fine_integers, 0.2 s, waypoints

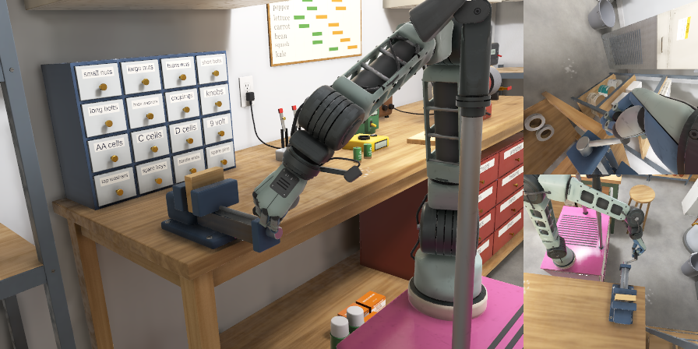R 343 459 988, 58 -27 -77, 0 94 -34, 0, tips 14 40 103, 19 43 106, 4 33 101, -8 36 47, -18 35 43. Camera -210 1008 1297, 70 -67 -27, -70 -71 -7
34319,45923,98781,-1419,24954,-4305,0,1358,3982,10251,1939,4283,10576,424,3280,10084,-829,3556,4698,-1847,3538,4294

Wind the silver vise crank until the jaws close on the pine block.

34308,42502,100759,-1435,24960,-4309,0,1619,5957,9187,1563,2786,9866,326,2862,9770,-836,3529,4706,-1808,3500,4296
